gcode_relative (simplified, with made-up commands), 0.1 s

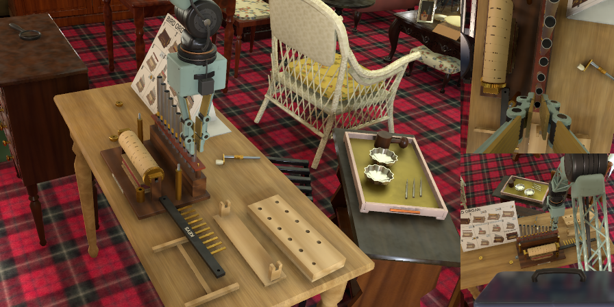R 785 -75 942, 1 0 -100, 100 -1 1, 11. Camera 295 -1013 1648, 44 69 -57, 86 -50 7

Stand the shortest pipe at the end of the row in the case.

G91 G1 X0.1 Y0.0 Z-1.5 A0.0 B0.0 C0.0 S8.8
